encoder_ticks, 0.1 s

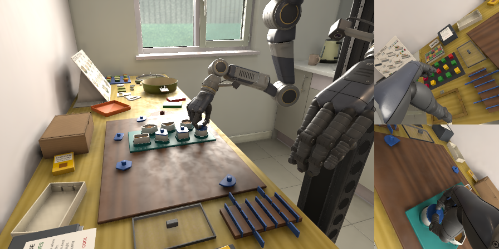R joints 16 -8 3 115 25 -79 -41, 386 -223 912, 0 0 -100, 92 40 0, 3, tips 18 34 106, 19 58 108, 7 45 64, -10 43 56, -22 42 51. L joints 71 48 -61 123 43 -98 21, 431 287 1099, 0 0 -100, -100 0 0, 96, tips 15 12 123, 21 -106 124, 4 -106 125, -13 -107 122, -28 -104 102. Torso joints 687. Base. Camera 745 477 1278, -36 -84 -41, -92 40 -1
2234,1954,2078,3355,2331,1154,1576,3,18,34,106,19,58,108,7,45,64,-10,43,56,-22,42,51,2855,2594,1357,3442,2542,934,2289,96,15,12,123,21,-106,124,4,-106,125,-13,-107,122,-28,-104,102,687,0,0,2048

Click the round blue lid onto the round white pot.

2233,1948,2077,3336,2332,1175,1568,0,18,38,104,20,51,105,7,45,64,-10,43,57,-22,42,51,2851,2596,1357,3438,2541,934,2291,96,15,12,123,21,-106,124,4,-106,125,-13,-107,122,-28,-104,102,687,0,0,2048
